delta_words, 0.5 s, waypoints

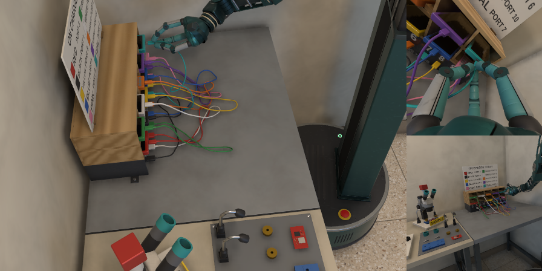R -197 906 1098, -97 20 -15, -19 -24 95, 4, tips 0 -9 152, 10 6 155, -9 5 154. Base. Camera 1058, -5 78 62, 100 6 0

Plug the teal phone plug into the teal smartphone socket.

R left 3 near 1 close 4t500500500i497498498m502499499 B500500500
